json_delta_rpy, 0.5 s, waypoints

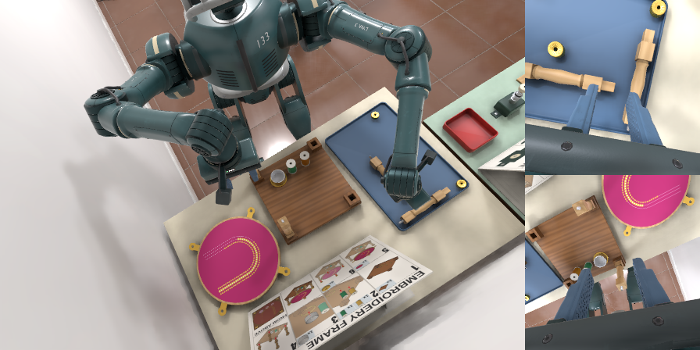R 489 -93 347, 0 0 -100, 0 -100 0, 48. L 566 313 99, -12 37 -92, 96 27 -1, 35. Base. Camera 785 -4 982, -42 -6 -91, 27 95 -18

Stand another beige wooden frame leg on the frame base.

{"right": {"position": {"x": -0.3, "y": 0.0, "z": 0.2}, "rotation": {"roll": -0.1, "pitch": -0.1, "yaw": 0.0}}, "left": {"position": {"x": 30.5, "y": 62.6, "z": -33.1}, "rotation": {"roll": 9.9, "pitch": 1.9, "yaw": 0.6}}}
